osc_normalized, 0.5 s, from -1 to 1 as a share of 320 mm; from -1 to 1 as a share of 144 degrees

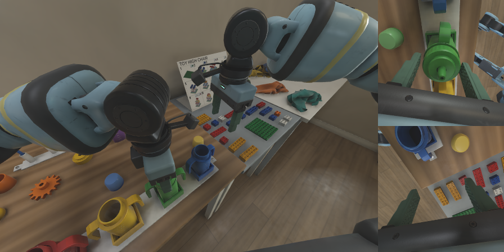R 483 -148 1046, 2 -1 -100, 96 29 2, 76. L 362 35 984, 0 0 -100, -97 -24 0, 65. Base. Head -7 43. Camera 206 -10 1288, 73 -9 -68, -12 -99 0

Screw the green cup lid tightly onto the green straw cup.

[0.000, 0.000, 0.000, 0.000, 0.000, 0.000, -0.38, 0.000, 0.000, 0.006, 0.000, 0.000, 0.118, -0.24, 0.000, 0.000, 0.000, 0.000, 0.000]
